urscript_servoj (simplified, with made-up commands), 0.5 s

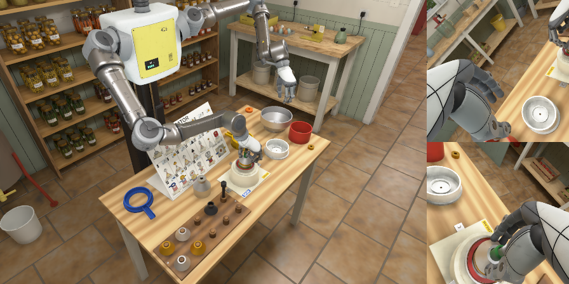R joints 52 18 -72 90 40 -64 55, 581 94 124, -26 2 -96, 84 50 -22, 40, tips 14 21 134, 26 75 136, 7 79 136, -11 45 64. L joints 49 95 -79 125 49 -26 43, 542 408 282, 0 0 -100, -91 41 0, 42, tips 14 -21 134, 26 -80 135, 7 -80 135, -11 -44 71. Torso joints 870. Base. Camera 1123 -688 971, -54 56 -63, 72 69 -1
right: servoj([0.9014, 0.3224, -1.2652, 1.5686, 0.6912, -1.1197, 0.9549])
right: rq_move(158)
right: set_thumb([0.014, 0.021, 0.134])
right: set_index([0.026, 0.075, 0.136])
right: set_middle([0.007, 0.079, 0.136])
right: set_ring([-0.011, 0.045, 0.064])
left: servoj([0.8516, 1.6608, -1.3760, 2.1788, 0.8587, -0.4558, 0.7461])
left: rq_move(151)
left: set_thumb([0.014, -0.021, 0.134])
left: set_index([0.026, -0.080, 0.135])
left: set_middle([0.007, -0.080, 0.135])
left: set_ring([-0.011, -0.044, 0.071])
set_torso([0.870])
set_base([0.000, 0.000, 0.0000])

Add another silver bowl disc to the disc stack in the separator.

right: servoj([0.8944, 0.3186, -1.2688, 1.5571, 0.6838, -1.1091, 0.9519])
right: rq_move(144)
right: set_thumb([0.013, 0.018, 0.134])
right: set_index([0.026, 0.078, 0.136])
right: set_middle([0.007, 0.083, 0.136])
left: rq_move(150)
left: set_thumb([0.014, -0.022, 0.134])
left: set_ring([-0.011, -0.044, 0.070])
